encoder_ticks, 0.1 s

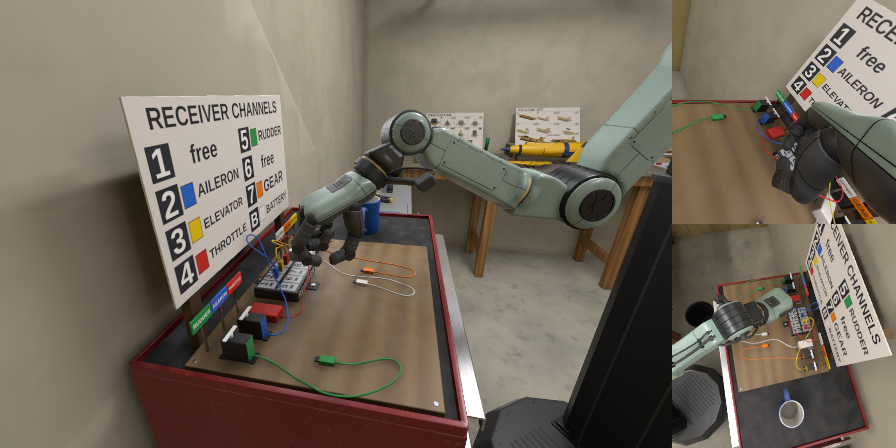R joints 21 26 90 13 -73 -19, 738 -180 73, 14 -3 -99, 99 -2 14, 3, tips 22 40 129, 24 73 130, 8 52 90, -13 48 80. Torso joints 769. Camera 888 269 345, -33 -86 -38, -93 37 -2
2284,2349,3072,2199,1217,1834,3,22,40,129,24,73,130,8,52,90,-13,48,80,769

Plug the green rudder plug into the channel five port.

2253,2363,3067,2127,1167,2052,3,22,40,128,24,73,131,7,52,89,-13,48,80,769
